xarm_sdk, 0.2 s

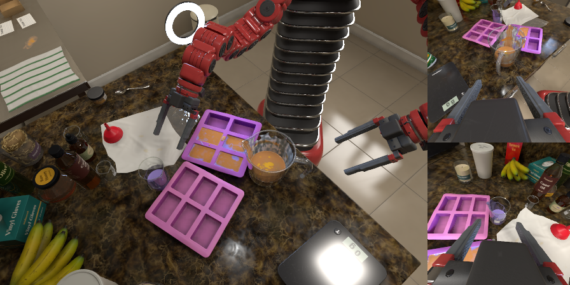R 712 -464 136, 68 -34 -65, -44 -90 0, 80. L 723 9 159, 12 -69 -71, -99 -17 0, 80. Camera 1087 -218 743, -52 -16 -84, -17 98 -8
right.set_servo_cartesian([712.2, -463.5, 135.9, 179.7, -49.3, -26.2])
right.set_gripper_position(850)
left.set_servo_cartesian([722.9, 8.8, 159.3, 179.6, -44.8, -80.1])
left.set_gripper_position(849)

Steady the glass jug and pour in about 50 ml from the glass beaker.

finish()
